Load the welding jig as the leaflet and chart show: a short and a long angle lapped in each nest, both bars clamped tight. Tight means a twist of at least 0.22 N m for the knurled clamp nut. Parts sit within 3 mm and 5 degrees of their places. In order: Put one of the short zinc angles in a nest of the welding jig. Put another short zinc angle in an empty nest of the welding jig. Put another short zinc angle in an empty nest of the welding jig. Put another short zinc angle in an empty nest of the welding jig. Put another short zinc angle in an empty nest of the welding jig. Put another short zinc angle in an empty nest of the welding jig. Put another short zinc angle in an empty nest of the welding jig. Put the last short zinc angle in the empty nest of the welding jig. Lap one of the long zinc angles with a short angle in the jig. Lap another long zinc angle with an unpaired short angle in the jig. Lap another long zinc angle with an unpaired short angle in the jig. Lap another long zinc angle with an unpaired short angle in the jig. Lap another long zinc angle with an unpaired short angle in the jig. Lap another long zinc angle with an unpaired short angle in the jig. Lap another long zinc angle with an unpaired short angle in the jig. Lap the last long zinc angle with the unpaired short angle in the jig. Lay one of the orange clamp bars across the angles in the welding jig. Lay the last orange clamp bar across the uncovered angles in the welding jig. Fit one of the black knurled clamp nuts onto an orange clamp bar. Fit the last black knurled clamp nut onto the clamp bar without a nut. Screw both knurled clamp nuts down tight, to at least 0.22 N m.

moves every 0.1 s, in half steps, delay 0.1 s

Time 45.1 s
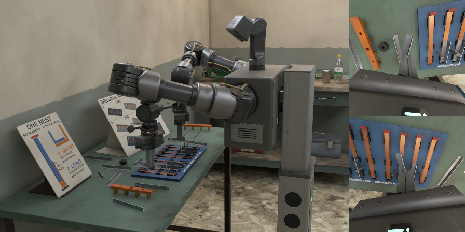C513 R499639709499600500505500600000e519546765 L472640634500600499561501579000e458546577

R524500423498544499500 L579500577500450500500
R513506456500526500500 L556500555502466501500
R505514483 L531502530501482498500
R500528496 L511504511
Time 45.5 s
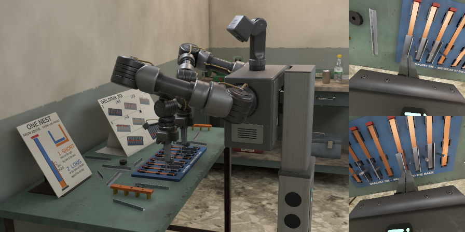C513 R504640695499600500532500595000e512547751 L487640647499600500534501594000e457544602

R498542499498500499500 L501508503
R500542500 L500520500
R499530502 L500536500
R500512500 L500538500
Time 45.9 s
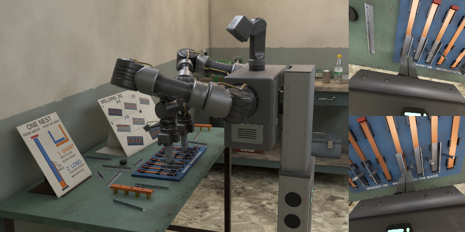C513 R504647695500600500533500595000e510553750 L487643648500600500533500594000e456546604

R500504500 L501526498
L501512498
hold
hold
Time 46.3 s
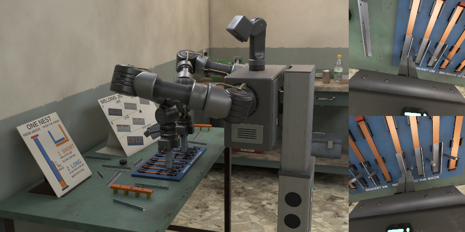C513 R503648695500600500533500595000e509554750 L487648648500600500533500594000e455551605

hold
R500506500 L499508502
R500512500 L500514500
R500518500 L500518500
R500520500 L500518500
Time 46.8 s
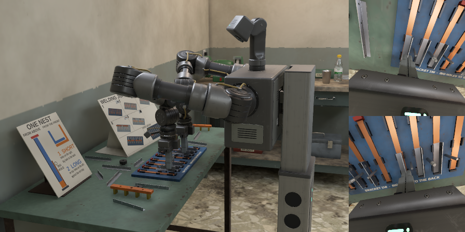C513 R503649695500600500533500595000e509555750 L487650648500600500533500594000e454553605

R503516499 L502516501
R503510499 L503512499
R503506499 L503506499e500500504
R500504500 L503504499502500501500
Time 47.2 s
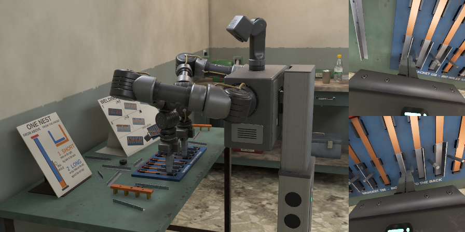C513 R504653695500600500533500595000e508558750 L488653648500600499533500594000e454556606

R500502500
hold
hold
L500500500
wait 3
R500502500500500500516 L500500500500500500516
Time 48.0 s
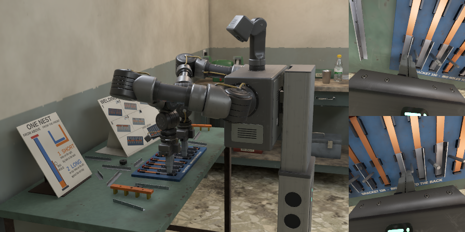C513 R504653695500600500533500595000e508559750 L488653648500600500533500594000e454555606

hold
hold
hold
hold
hold
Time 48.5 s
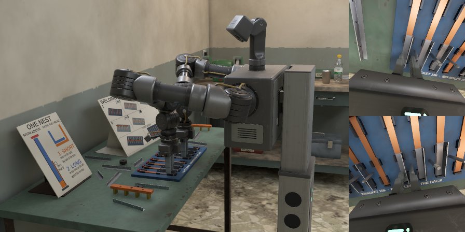C513 R504654695500600500533500595016e508559750 L488653648500600500533500594016e454555606

R500494500 L500494500
R500480500 L502482501
R500460500 L502464501
R502440501 L502440501
R502436501e517432494 L500434500
